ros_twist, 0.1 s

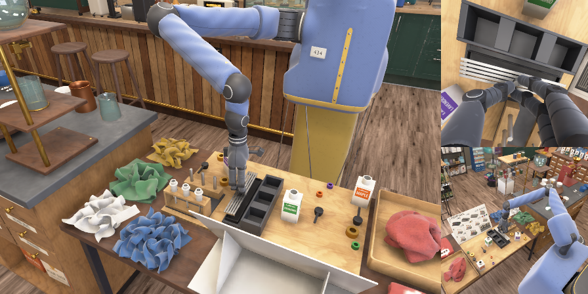R 724 -154 82, 3 8 -100, 97 24 5, 0, tips 0 -10 176, 15 15 178, -15 2 175. Base. Camera 1486 165 803, -74 -38 -56, -45 89 -1

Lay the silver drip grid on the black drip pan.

twist: {linear: {x: -0.006, y: 0.007, z: -0.035}, angular: {x: 0.09, y: 0.04, z: -0.01}}
gripper: {position: 0.000}
thumb: {thumb_x: 0.000, thumb_y: 0.000, thumb_z: 0.000}
index: {index_x: 0.000, index_y: 0.000, index_z: 0.000}
middle: {middle_x: 0.000, middle_y: 0.000, middle_z: 0.000}
cmd_vel: {linear: {x: 0.000, y: 0.000}, angular: {z: 0.00}}
